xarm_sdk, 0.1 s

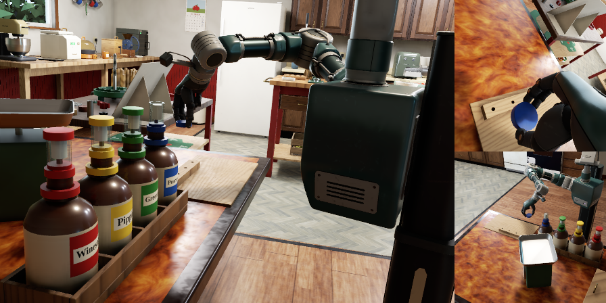R 547 -160 983, -1 -1 -100, 84 -54 0, 38, tips 15 20 124, 24 73 125, 7 73 125, -10 42 58, -21 41 53. Base. Camera -111 764 1202, 47 -84 -25, -86 -50 7
arm.set_servo_cartesian([547.4, -160.4, 982.8, 179.8, 0.9, 57.2])
arm.set_gripper_position(338)
arm.move_thumb(14.8, 19.8, 124.1)
arm.move_index(24.1, 73.3, 125.5)
arm.move_middle(6.5, 72.6, 125.0)
arm.move_ring(-9.7, 41.8, 57.9)
arm.move_little(-21.4, 41.0, 52.6)
base.move(0.0, 0.0, 0.0)

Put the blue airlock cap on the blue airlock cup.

arm.set_servo_cartesian([542.3, -123.2, 1027.1, 180.0, 0.6, 66.8])
arm.set_gripper_position(208)
arm.move_thumb(15.0, 26.2, 123.2)
arm.move_index(23.1, 69.2, 124.4)
arm.move_middle(6.5, 70.4, 124.3)
arm.move_ring(-9.7, 41.9, 57.6)
arm.move_little(-21.1, 41.0, 52.6)
base.move(0.0, 0.1, 0.0)
